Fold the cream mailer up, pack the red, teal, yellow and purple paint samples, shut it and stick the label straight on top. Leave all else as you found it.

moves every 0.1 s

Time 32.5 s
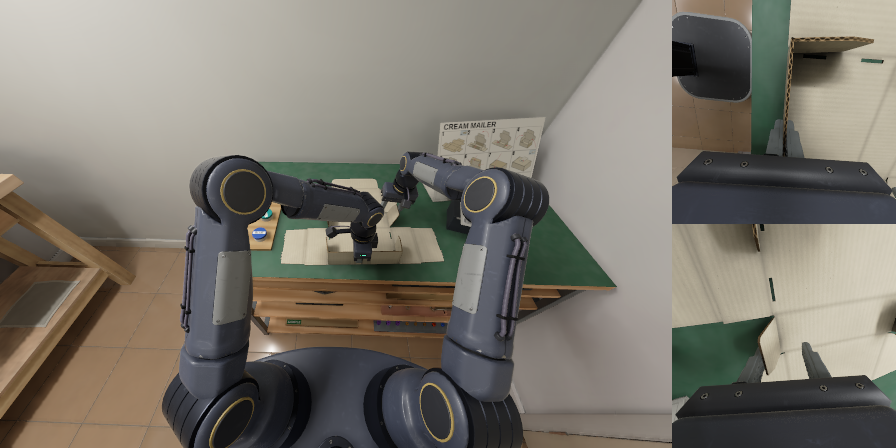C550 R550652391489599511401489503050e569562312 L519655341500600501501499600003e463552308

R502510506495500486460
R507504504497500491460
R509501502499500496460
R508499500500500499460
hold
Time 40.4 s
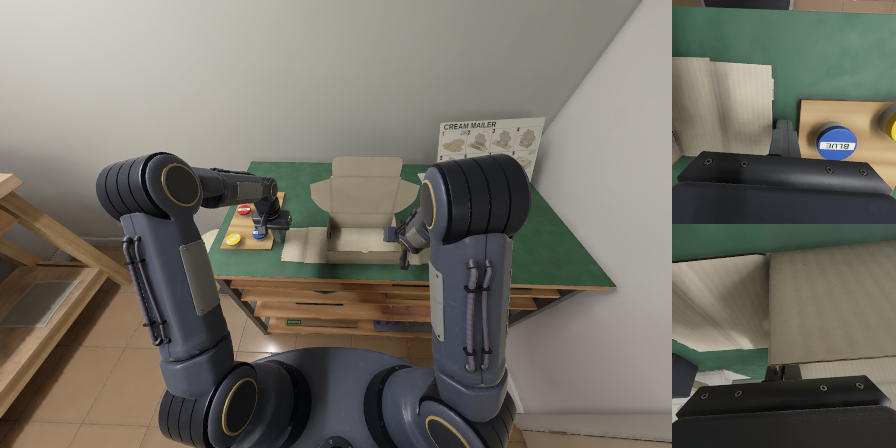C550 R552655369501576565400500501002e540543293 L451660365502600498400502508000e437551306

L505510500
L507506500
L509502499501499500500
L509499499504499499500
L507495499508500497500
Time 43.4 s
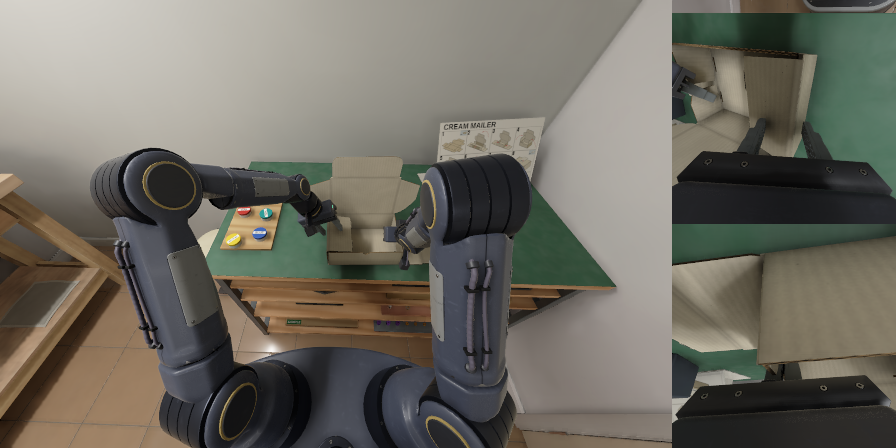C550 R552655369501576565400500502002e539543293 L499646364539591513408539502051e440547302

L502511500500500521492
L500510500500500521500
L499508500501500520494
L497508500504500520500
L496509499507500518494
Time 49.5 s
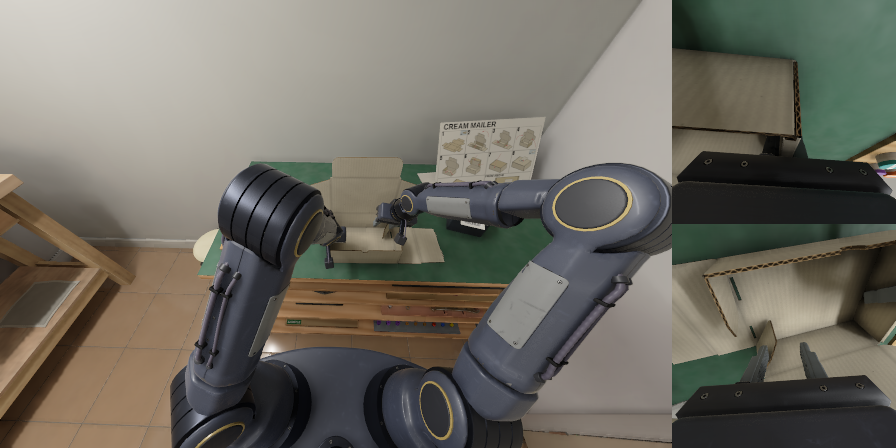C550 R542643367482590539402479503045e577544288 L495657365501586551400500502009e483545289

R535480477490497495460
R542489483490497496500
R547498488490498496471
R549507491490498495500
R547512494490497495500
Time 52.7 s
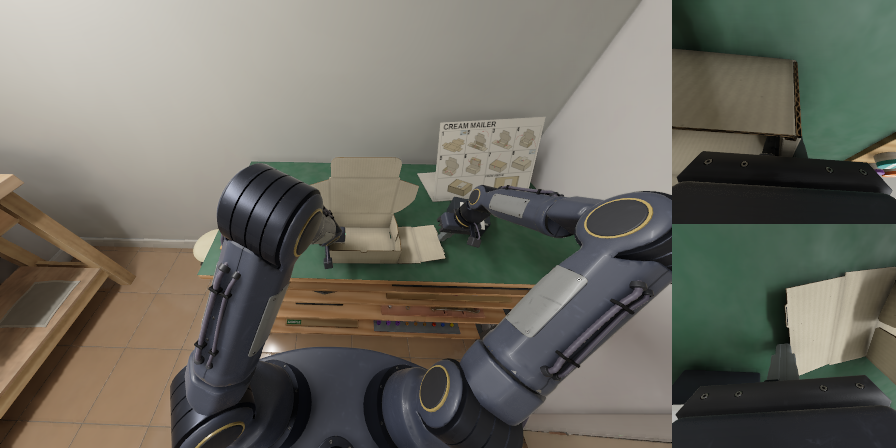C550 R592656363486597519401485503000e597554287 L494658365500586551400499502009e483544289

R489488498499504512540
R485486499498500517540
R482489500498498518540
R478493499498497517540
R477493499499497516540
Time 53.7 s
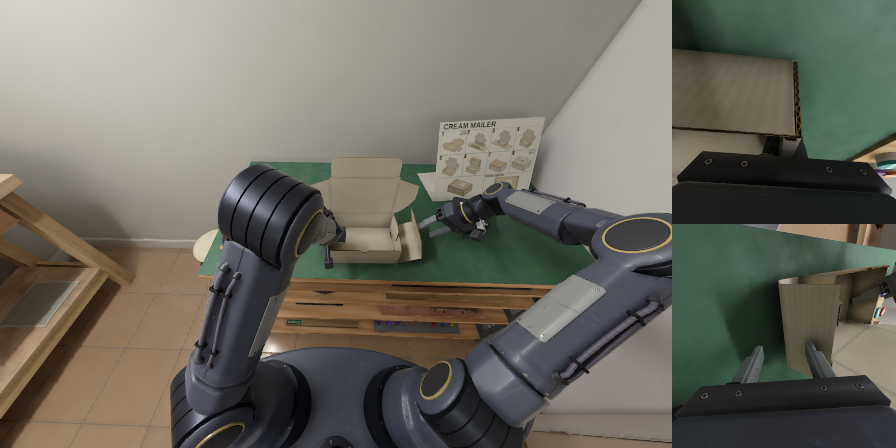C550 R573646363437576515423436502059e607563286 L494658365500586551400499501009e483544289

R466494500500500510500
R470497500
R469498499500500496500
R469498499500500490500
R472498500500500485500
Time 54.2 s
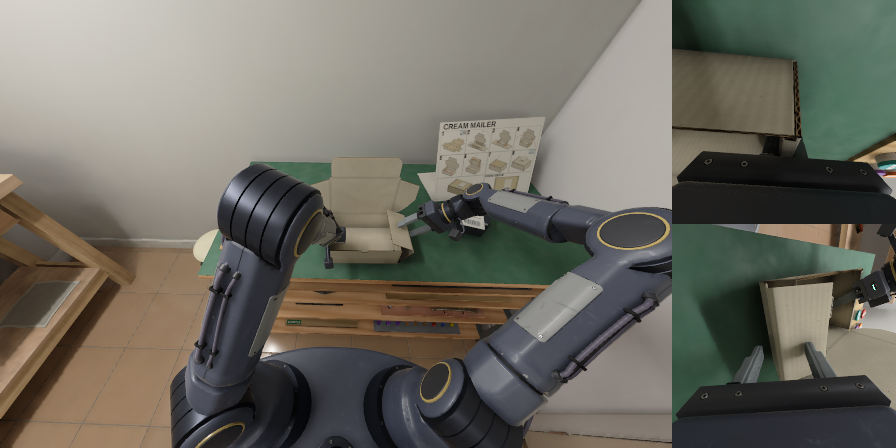C550 R558644363433573515426432501060e603560288 L494658365500586551400500502009e483545289

R476500500500500481496
R481503500500500480500
R486505500500500479491
R493509500500500479500
R497511499500500479493
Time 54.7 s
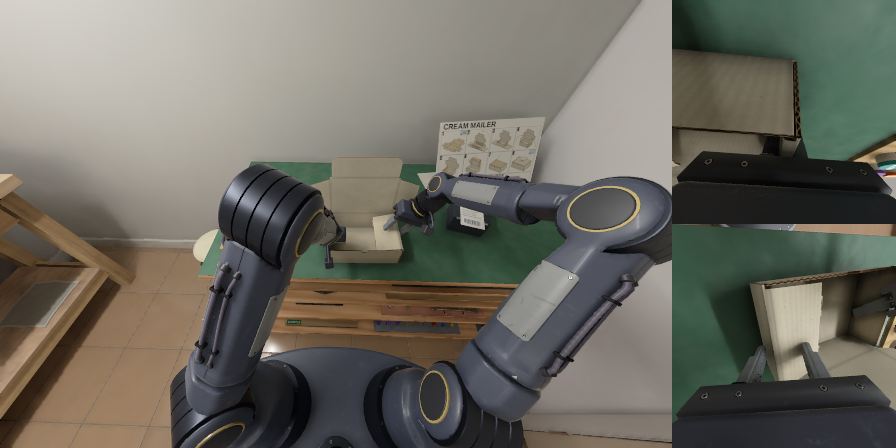C550 R548646364465593515407464502051e587550291 L495658365500586551400500501009e483545289

R499510499500500480500
R501509499500500480494
R502508499502500480500
R503508499505500482493
R506509499511500486500
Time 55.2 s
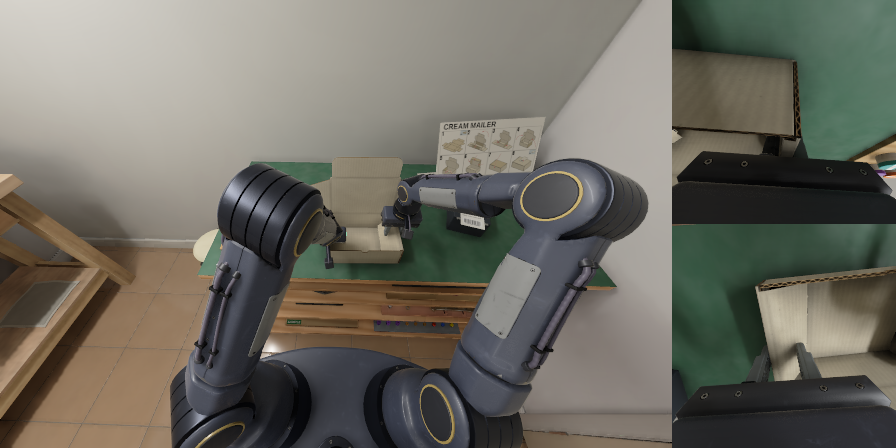C550 R549650364499598518400499501033e572546294 L495658365501586551400500502009e483545289

R507510499515500491497
R507511499517500495500e484492492
R506509499518499498500e479492493
R507508500516499497500e465493497
R508507501512499494469e449496502
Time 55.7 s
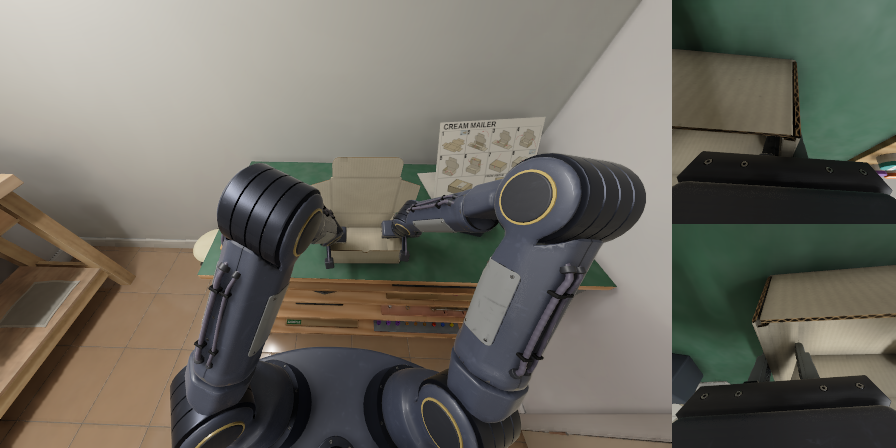C550 R551653364507588547400507502032e560540290 L495658365501586551400500502009e483545289

R507508501506500494500e458501504
R507508501502501497500
R502508501500501502500
R500507501500502507500
R501507501500502506500
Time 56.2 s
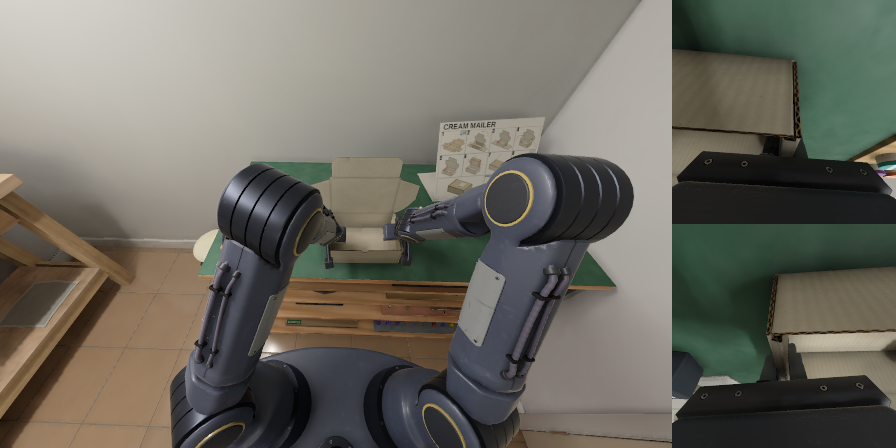C550 R552653365505585552400506500011e559540290 L495658365501586551400500502009e483545289

hold
hold
R503512501500501493497
R504516501500501490500
R504520501499501491497
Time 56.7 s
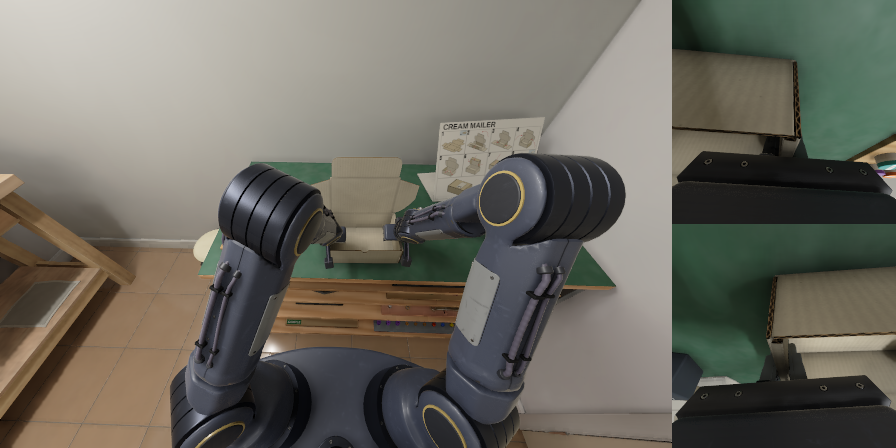C550 R552654365506585553400506500012e554540290 L495658365501586551400500501009e483545290

R504523501499502493497
R504525501
R503519502499501496508
hold
R502513503500501500500
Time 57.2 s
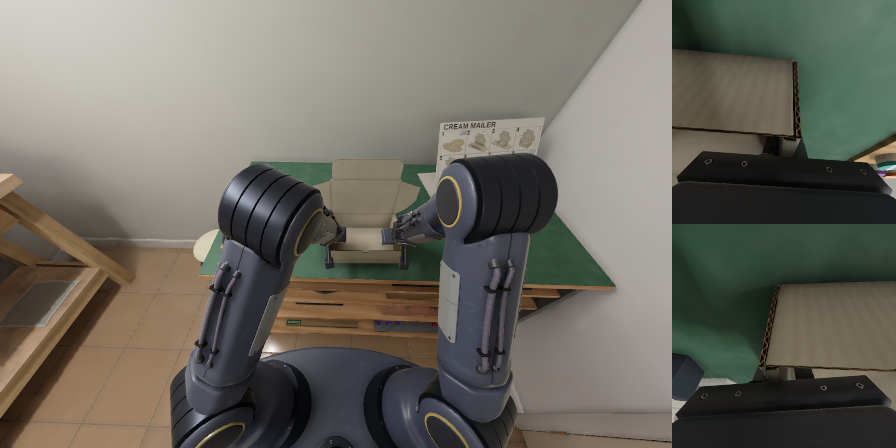C550 R553658365510585551401512500023e545542293 L495658365501586551400500501009e484545290

R499508503500502507500
R495502503500501512500
R495500504501499510500
R500499505503500504500
hold
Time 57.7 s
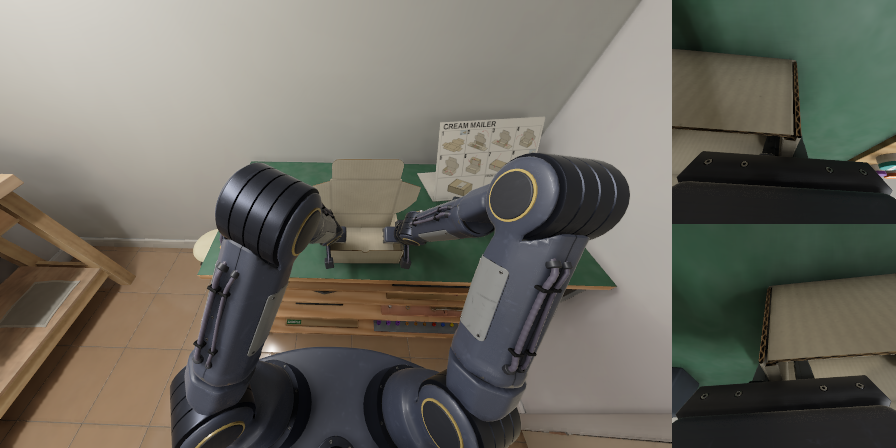C550 R552658364501587550400501501023e559542292 L495657365501586551400500502009e482544289

hold
hold
R502500503501500500477
hold
hold
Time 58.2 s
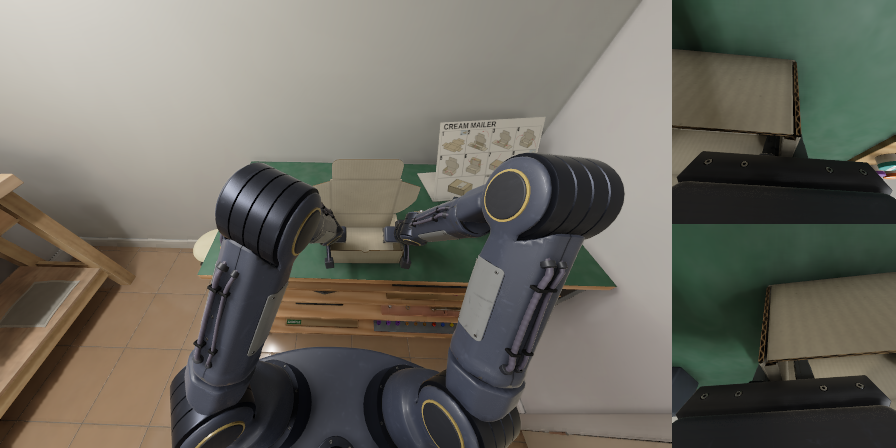C550 R552658364501586551400500501023e559542292 L495657365501586550400500501009e483544289

hold
hold
R501501502
R500499503 L499500501
R498495505 L497495503
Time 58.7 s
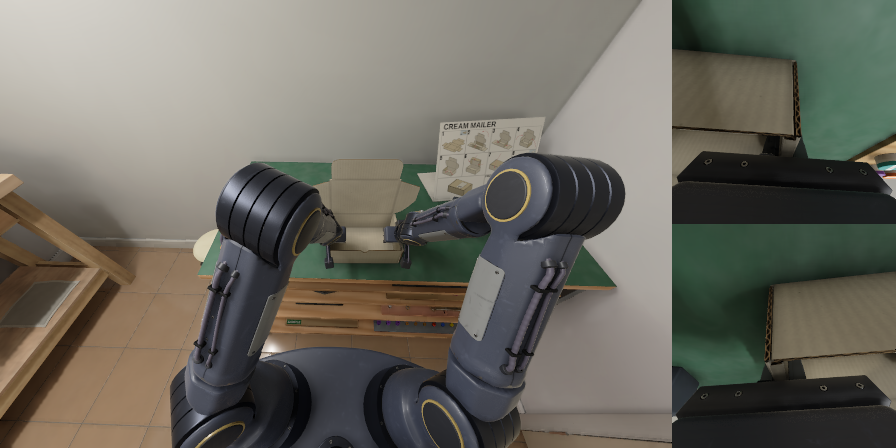C550 R552658364501586551400500502009e559542292 L495658365500586551400500501009e483544289

R493490509 L492490508
R484488514 L483488514
R475491520500502500500 L474491521500502500500
R469495526 L468495528
R466499529500502500500 L465498531500502500500
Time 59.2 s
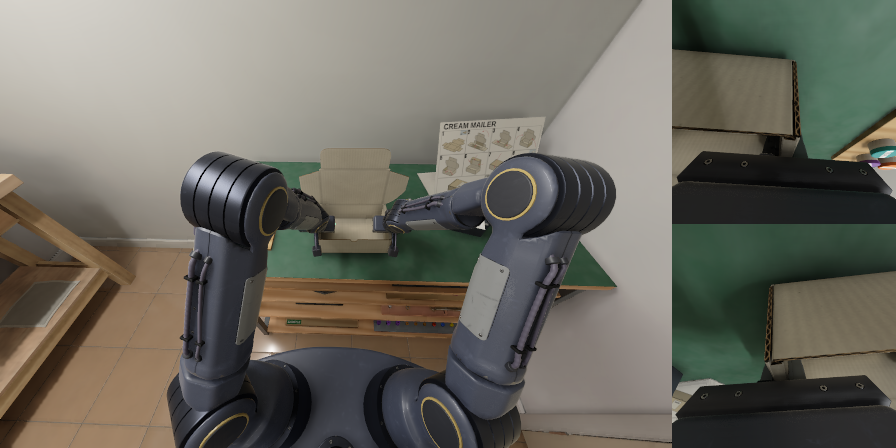C550 R544654372501586551400500502009e560544295 L486654372501586551400500502009e470543295

R468501527 L467500529
R471503524501502500500 L470502525501502500500
R479507517 L478506518
R488510511 L487509511
R495508506 L494508505
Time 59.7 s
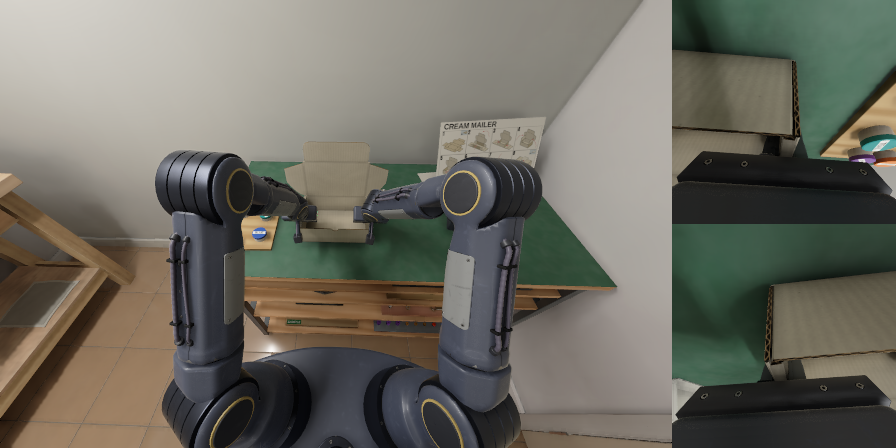C550 R529656384502586551400500504009e552550304 L472656386502586552400500504009e458548304

R498506503 L497506502
hold
hold
hold
R501501500501501499523
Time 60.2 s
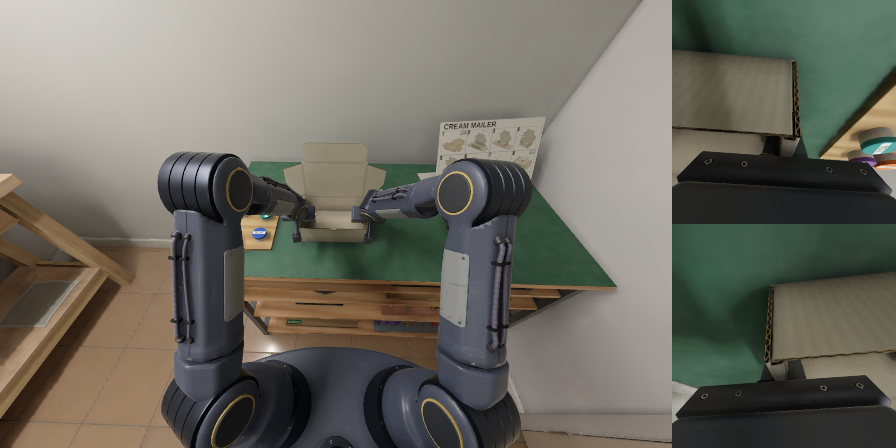C550 R528658385502586551400500504009e552552305 L471657387502586551400500504009e457549306

hold
R501501500
hold
hold
hold
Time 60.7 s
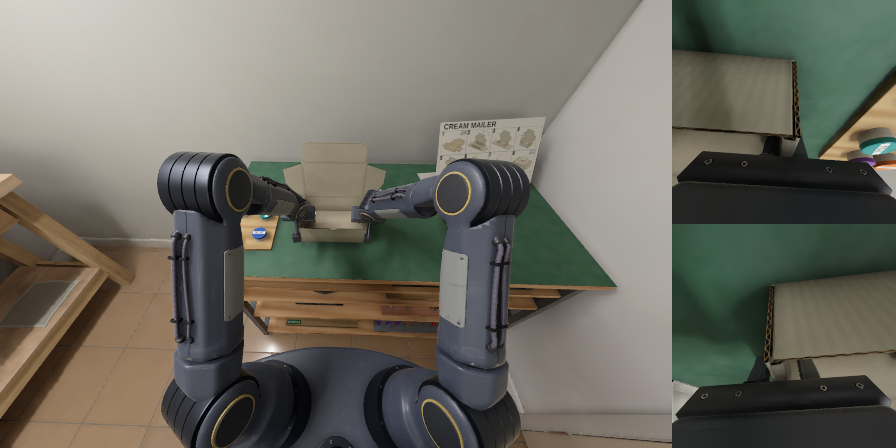C550 R528657385503586551400500505032e551552305 L471657387502586551400500504009e457549306

R500500499501499500500
R500496497502497501500
R501488495504494502500
R501477492507490502500
R501468489509486503500
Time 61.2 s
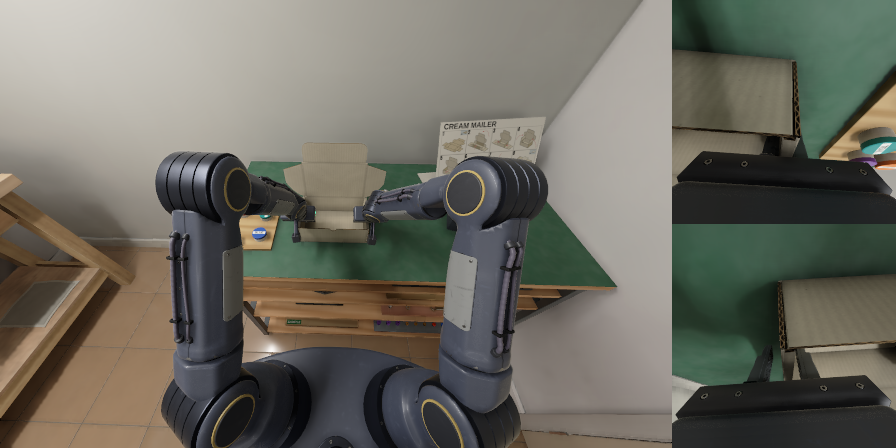C550 R529653383497583555400498496032e554548301 L471657387502586551400500505009e457549305

R503465489509484504500
R507467492508484504533
R512473497508484504500
R518476501508485504500
R522481506507487503500e562518491
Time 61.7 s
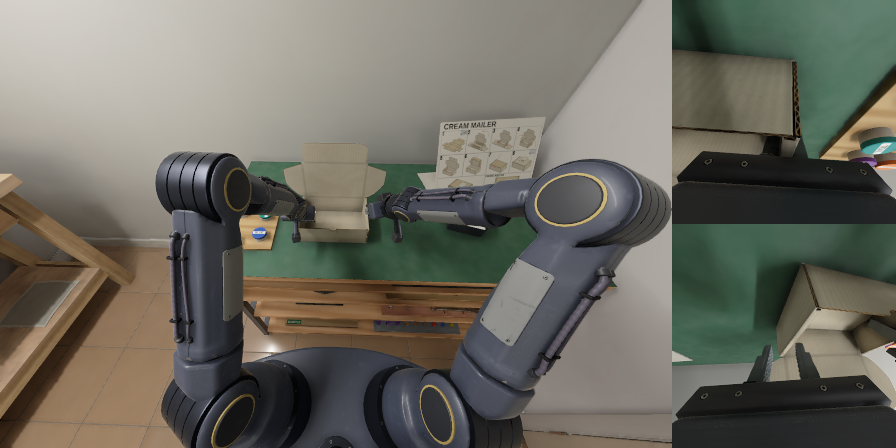C550 R532638381476574563405495470032e577545290 L471657387502586551400500505009e456549306

R524483510507488503500e560526493
R524486512507488503500e558533495
R526486518507486503500e558544497
R527485525509484503500
R529485531510483504500
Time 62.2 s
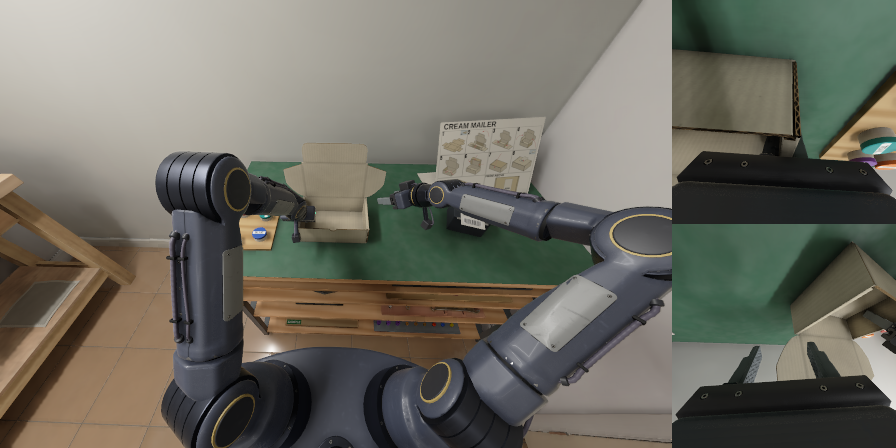C550 R546629389455563563416495445065e607564288 L471657387502586551400500505009e456549306

R528486534510483504500
R523487536509483504500
R515489537508484503500
R501491535506487502500
R489493533503489501500
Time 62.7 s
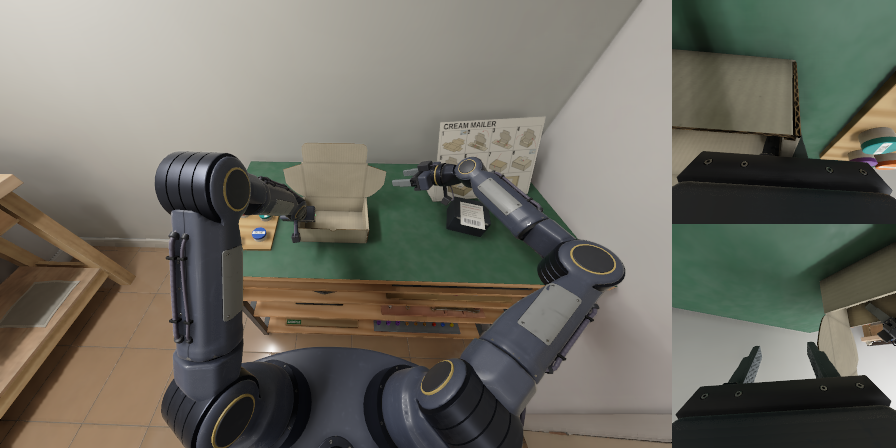C550 R557624406435551556434499425065e614595300 L470657387502586551400500505009e456549305

R478495522502491500500
R471497508501492500500
R469498494500493500500
R468498483500492500500
R470498475500488500500
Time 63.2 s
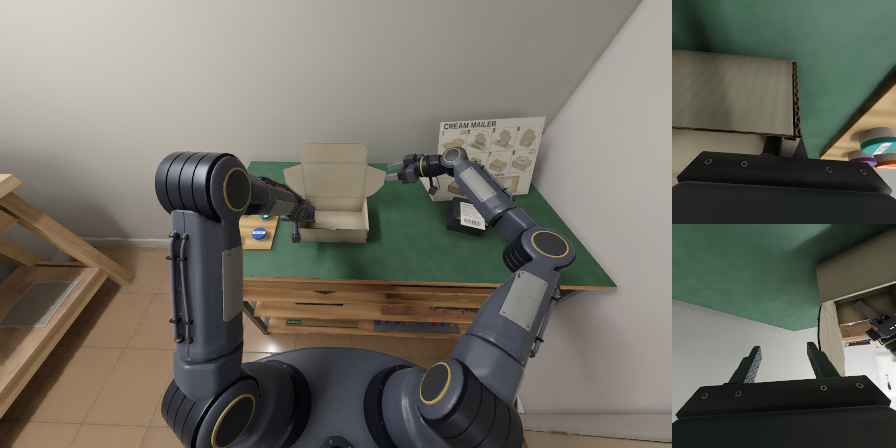C550 R543622411426550545449500414065e606598309 L470657387502586551400500504009e456549305

R471499472500483500500
R466501476500481499500e487511514
R460501482500480500500e478512519
R458501490500481500500
R460499496500483500500
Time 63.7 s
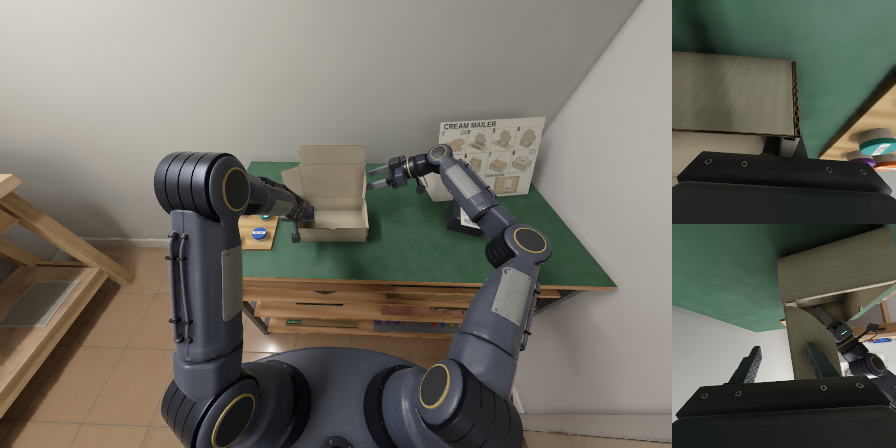C550 R527622401415550518479500402065e598602316 L470658387503586551400501504009e456549305

R467499499500487499500
R476500500500491500500
R487500500500495500500
hold
hold
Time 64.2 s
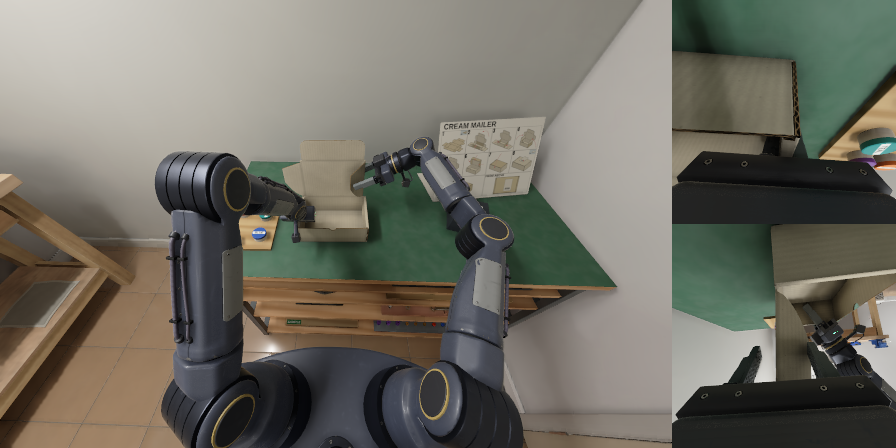C550 R517622401414550505494500400065e586603323 L470658387502586551400500504009e456549305

R499499499500500500460
R499499499500500500460
R499499499500500500460
hold
R500499499501501500460
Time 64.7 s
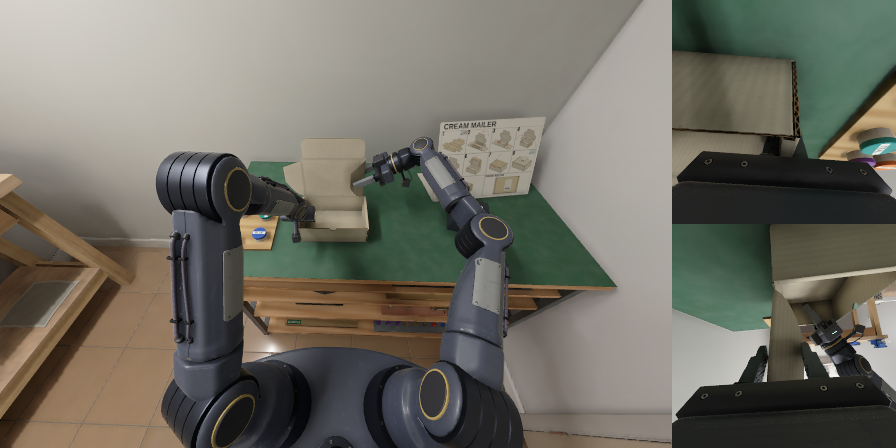C550 R517622401414550504495500400041e586603323 L470658387502586551400500504009e457549305

R500499499501501500490
R499499499500500500490
R499500499500500500490
R499500499500500500492
R499500499500500500492
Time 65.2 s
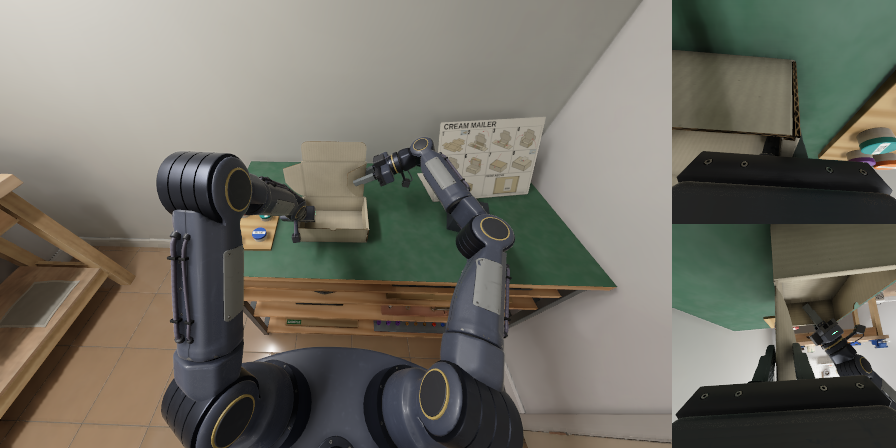C550 R517622401414550505494500400019e586603323 L470658387502586551400500504009e457549305

R499499499
R499499500500501500497
R499499500501501500540
R499499500501501500540
R499499499500501500540
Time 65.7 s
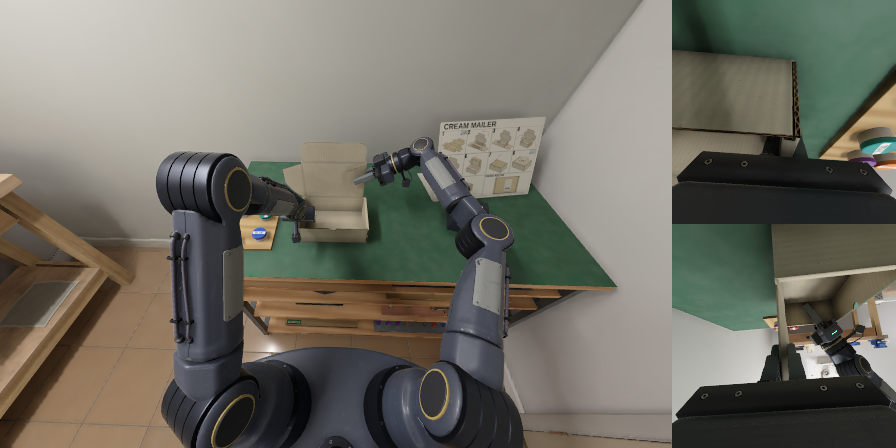C550 R517622401413550505495500400010e586603323 L470658387502586551400500504009e457549305

hold
hold
hold
R500500499
hold
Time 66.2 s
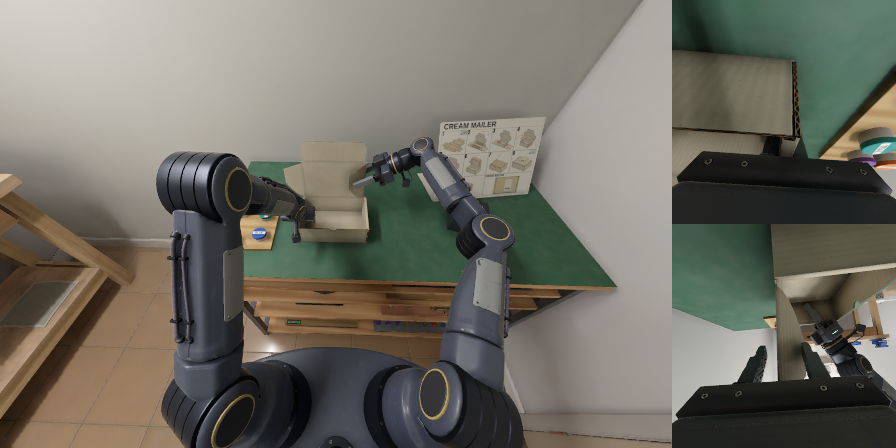C550 R517622401413550505494500400049e586602323 L470658387502586551400500504009e457549305

hold
hold
hold
hold
R505499498500500497500 L501501499501501500523
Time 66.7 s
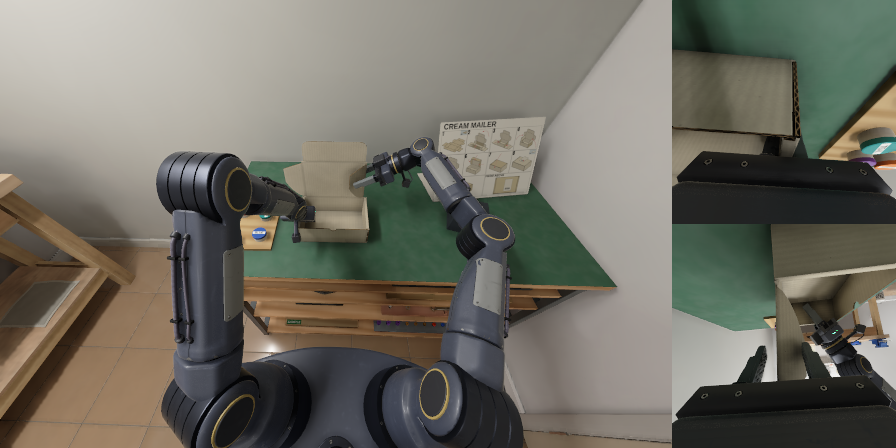C550 R517622401414550505494500400050e586603323 L470658387502586551400500504009e457549305

R512499497500500494500 L501500499501500500500
R524499494500499490500 L500495498501498500500
R532500491500499486540 L500489496500495499500
R532503486500499484500 L499476493499491499500
R524509480499499483500 L498465490498487499500
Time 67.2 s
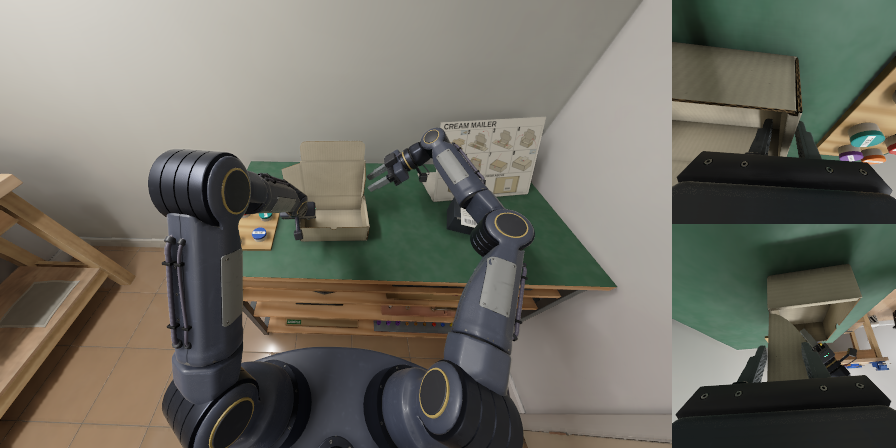C550 R531624397427568504496500400050e590595319 L470651385498587550400501494032e458546302

R515515474499499482500e516486487 L495459489498484499500
R507520472500499482500 L490459490497483498540
R500523474500499483500 L478463495497483498500
R496524477499499483500 L466468501497483499500
R493524483499499486500 L460472512497483499500
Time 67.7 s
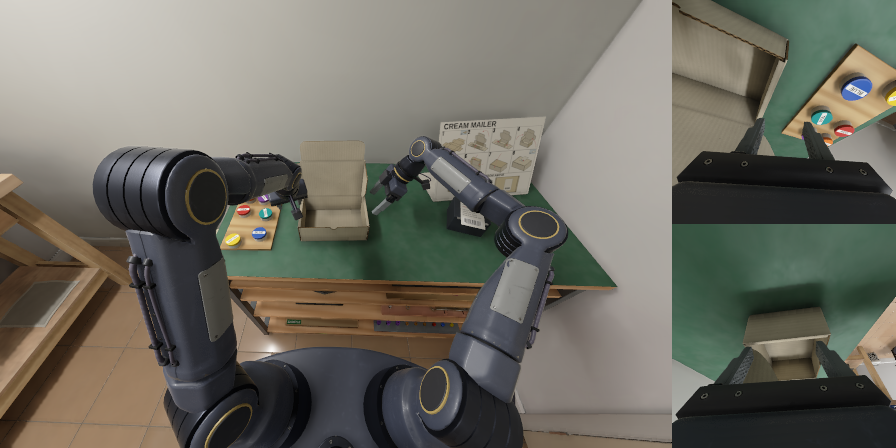C550 R533634385449586502497500400090e596587313 L462633382487589544405502467055e455539291

R491523489499499490500 L460473522497482499500
R493519495500500495500 L461475526497483499500
R495516497500500498500 L462477526497483499500
R498513498 L465484525498484499500
R498510499 L470494525498485499500
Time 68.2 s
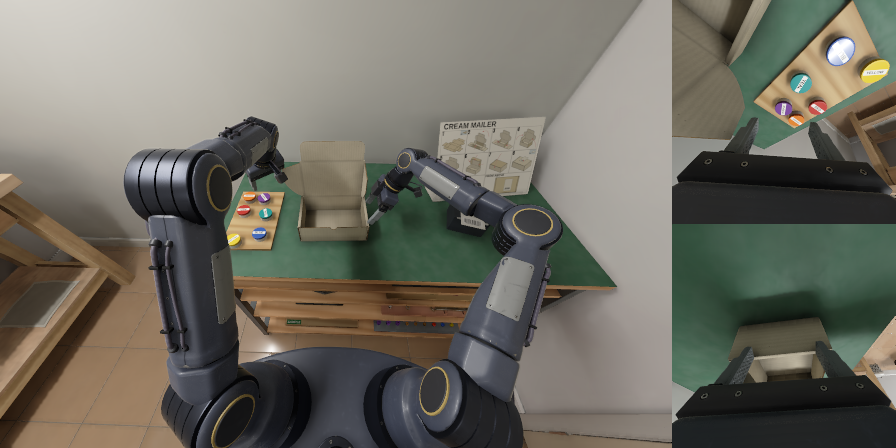C550 R530643382457590501497500400089e595586314 L440620397476592532422502437072e453545301

R500511499 L476511526498486499500
L482526526498488499500
L487533523498490499500
L491531518499492500500
L495523512500494500500
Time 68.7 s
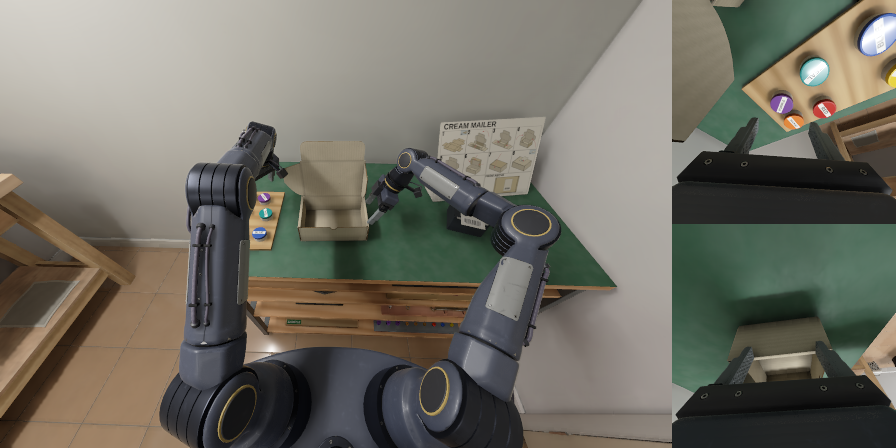C550 R530643382456590500498499400090e595587315 L432634409472593523436500423072e453562318

L497513507
L499505503500499500500
hold
hold
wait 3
L499499499
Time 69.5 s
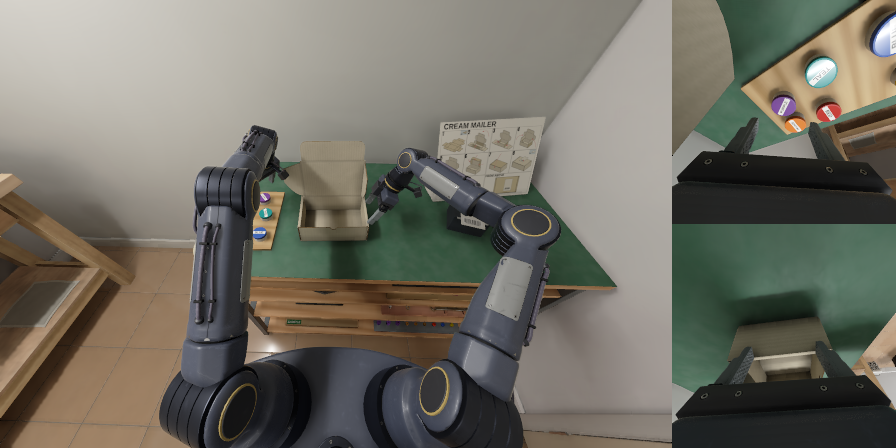C550 R530643382456590500498499400090e595587315 L432637410472593522437500422072e453566321

hold
hold
hold
L498506501
L497515502
L496525504
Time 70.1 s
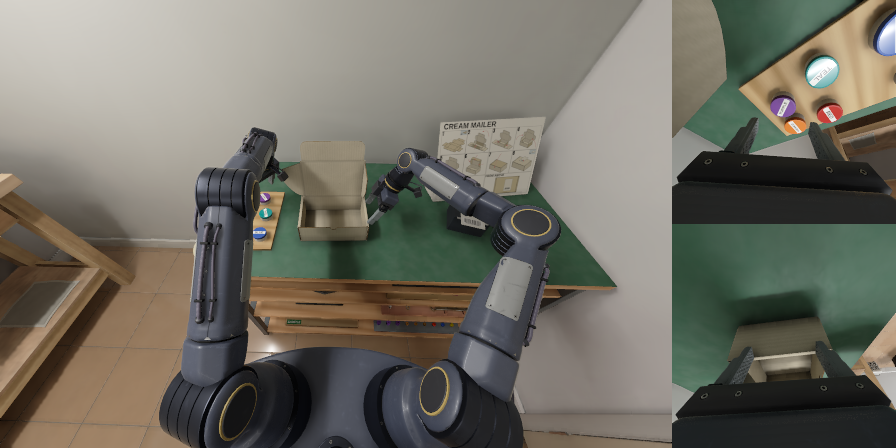C550 R530643382456590500498499400090e595587315 L431640411472593522437500422072e453567322

L495531505
L493532505
L493528505
L494521504
L496514502
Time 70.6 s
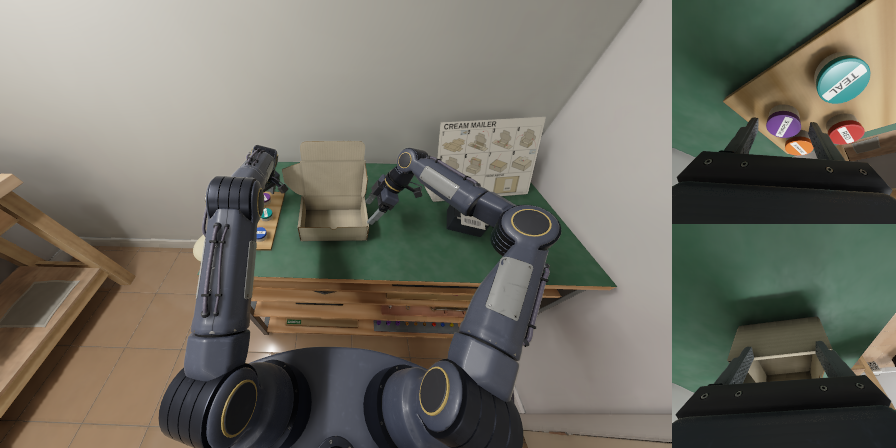C550 R530643382456590500498499400090e595587315 L428655414472593522437500422072e452575326

L498507501
hold
hold
L500499499500500500460
L500499499500500500460
L500499500500500500460
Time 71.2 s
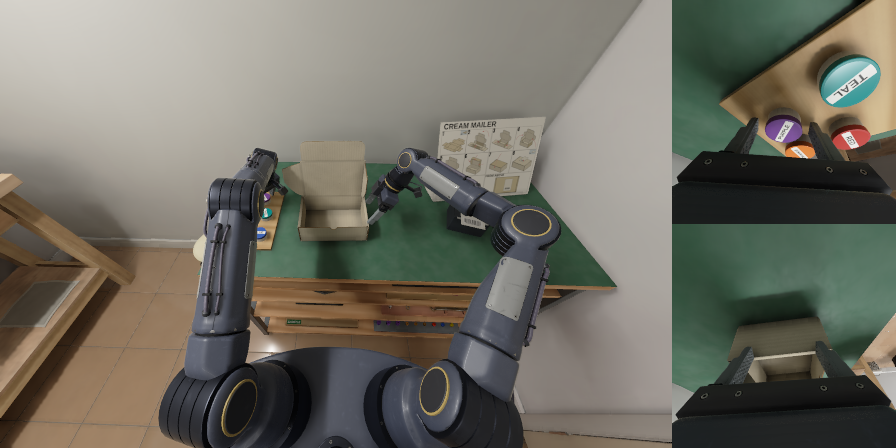C550 R530643382456590500498499400090e595587315 L428656414472593522437500422071e451577327

hold
L500500499500500500460
L500500499500500500460
L500500499500500500490
L500500499500500500490
L500500499501500500490
hold
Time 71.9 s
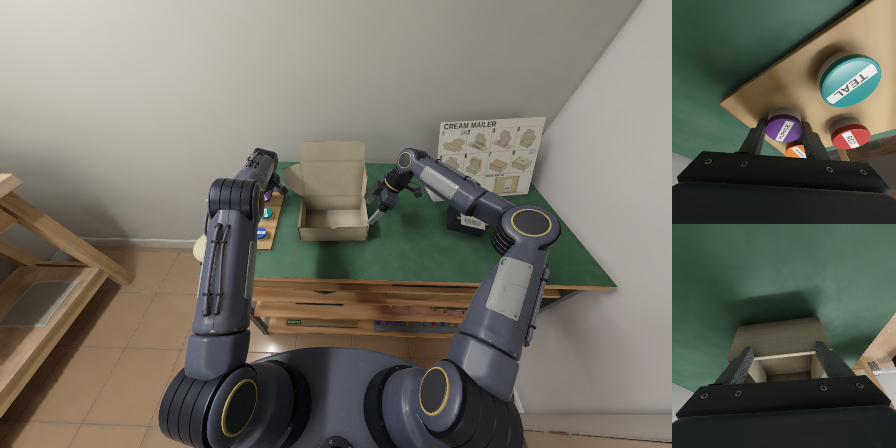C550 R530643382456590500498499400090e595587315 L428656414472593523437500422048e451576327

hold
hold
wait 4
L501490498500504499500
L502479497500509499500
L503464497500514500500
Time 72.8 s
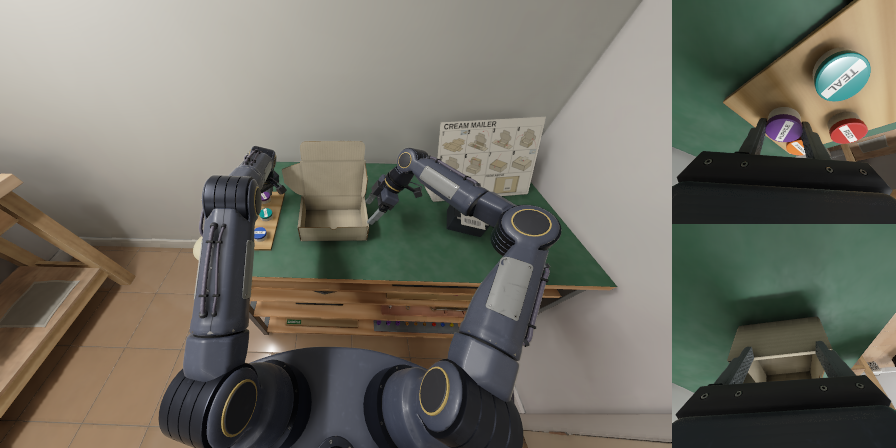C550 R530643382456590500498499400090e595587314 L428652414474593525433501426048e450573325

L505458495500517500500
L508458488500519500500
L509467480500520500500
L511481469500520500500
L514492459500520500500
